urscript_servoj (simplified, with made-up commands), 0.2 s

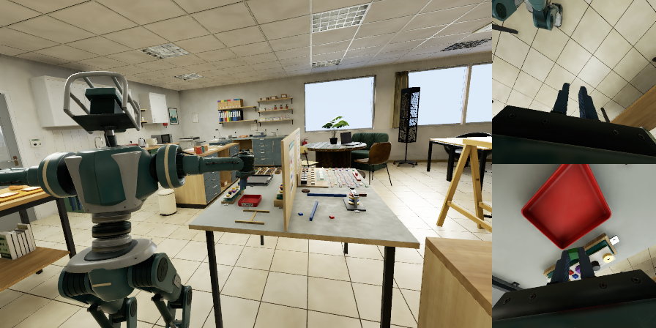R joints 72 72 -73 72 -87 81 -46, 490 -509 91, 13 14 -98, -71 70 1, 18. L joints 72 95 -76 130 -92 86 37, 303 379 112, 0 0 -100, -2 100 0, 19. Torso joints 412. Base. Camera -842 -468 492, 98 -5 -19, -6 -100 -7
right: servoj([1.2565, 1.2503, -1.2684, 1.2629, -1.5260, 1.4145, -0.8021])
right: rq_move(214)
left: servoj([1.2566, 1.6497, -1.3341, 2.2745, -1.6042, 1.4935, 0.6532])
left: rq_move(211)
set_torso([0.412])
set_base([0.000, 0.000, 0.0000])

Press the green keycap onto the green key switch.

right: servoj([1.2553, 1.2590, -1.2673, 1.2744, -1.5243, 1.4107, -0.7989])
right: rq_move(255)
left: servoj([1.2572, 1.6556, -1.3338, 2.2801, -1.6037, 1.4922, 0.6531])
set_base([0.023, -0.006, 0.0342])
